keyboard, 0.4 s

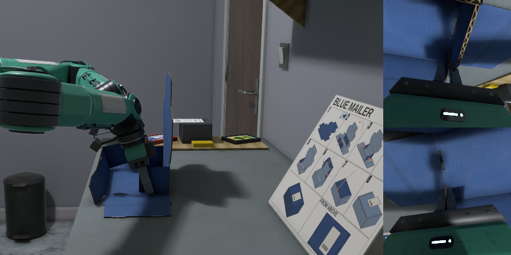R -100 378 1174, 30 95 4, -12 0 99, 2. L -129 352 1407, 52 85 6, -11 0 99, 13. Base. Camera 1255, 0 19 98, 100 -2 0

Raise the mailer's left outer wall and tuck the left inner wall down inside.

R> a1 f1 s1 x1 L> a14 r49 w49 k3 j7 B 0 0 0.1
